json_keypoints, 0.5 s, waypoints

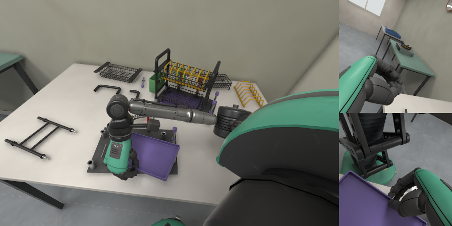R 317 -121 95, -3 -30 -95, -51 82 -24, 0, tips 15 39 124, 23 53 125, 7 52 125, -10 40 61, -20 38 55. L 505 298 306, 82 -43 -37, -52 -83 -19, 0, tips 16 -45 121, 24 -54 125, 6 -52 124, -9 -40 58, -21 -37 54. Base. Head -40 40. Camera 112 -55 555, 51 -49 -70, -64 -77 7
{"right": {"points": [320.9, -85.0, 208.9, 321.9, -129.4, 97.0, 311.6, -112.9, 92.2], "thumb": [15.5, 39.3, 124.4], "index": [23.5, 52.5, 124.6], "middle": [7.1, 52.1, 125.2], "ring": [-9.6, 40.4, 61.2], "little": [-20.4, 38.1, 54.9]}, "left": {"points": [406.5, 349.5, 350.6, 500.0, 289.5, 304.2, 510.4, 306.1, 308.0], "thumb": [15.8, -44.8, 121.1], "index": [23.5, -54.3, 125.3], "middle": [5.6, -52.0, 123.5], "ring": [-9.4, -40.5, 58.1], "little": [-20.8, -37.4, 53.9]}, "base": [0.0, 0.0, 0.000], "head": [-0.700, 0.700]}

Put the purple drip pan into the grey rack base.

{"right": {"points": [337.4, -102.6, 183.2, 364.3, -128.8, 68.8, 349.7, -116.0, 64.2], "thumb": [17.9, 63.0, 114.1], "index": [21.6, 44.5, 121.1], "middle": [5.2, 40.3, 119.0], "ring": [-9.8, 40.6, 61.2], "little": [-19.9, 37.9, 55.4]}, "left": {"points": [406.4, 349.6, 350.5, 500.0, 289.6, 304.2, 510.4, 306.2, 307.9], "thumb": [16.1, -47.9, 119.9], "index": [23.3, -53.0, 124.8], "middle": [5.5, -50.3, 122.8], "ring": [-9.6, -40.6, 57.8], "little": [-20.3, -37.3, 54.0]}, "base": [0.1, 0.0, 0.000]}
